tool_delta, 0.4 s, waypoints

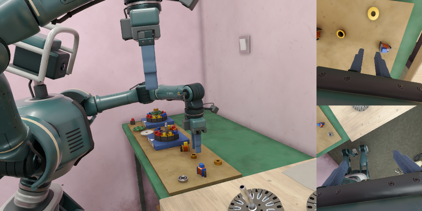R -19 55 469, 0 100 0, 3 0 -100, 110. L 106 368 831, -1 100 1, 16 1 -99, 27. Base. Camera 465, -2 23 97, 100 10 0

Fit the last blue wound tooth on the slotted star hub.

R500500500 L502545523500500485500 B500500500
